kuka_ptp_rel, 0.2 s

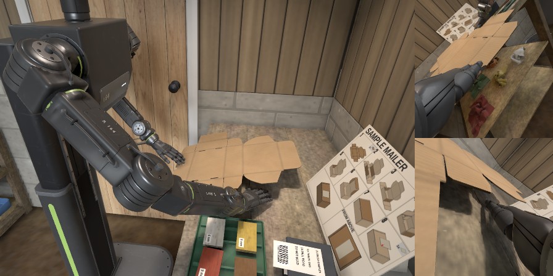R joints 49 20 -96 59 2 0 61, 548 -9 790, 20 23 -95, 61 73 31, 25, tips 47 87 63, 23 121 81, 3 128 85, -15 122 82, -34 103 71. L joints -55 32 -7 109 41 0 -26, 186 244 771, 21 -8 -97, -91 34 -23, 25, tips 47 -87 63, 22 -120 81, 4 -130 85, -15 -121 81, -33 -102 74. Torso joints 845. Base. Camera 465 -686 1440, -9 87 -48, 99 11 2

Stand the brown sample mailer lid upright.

R: PTP_REL {A1 0.02, A2 -1.98, A3 -0.11, A4 -1.39, A5 0.31, A6 -0.55, A7 -0.06}
R: GRIP(24.9)
L: PTP_REL {A1 -1.64, A2 -1.03, A3 1.86, A4 2.84, A5 -0.46, A6 -2.06, A7 -0.31}
L: GRIP(24.8)
L: SET_ring({ring_x 0.3, ring_y 0.8, ring_z 3.2})
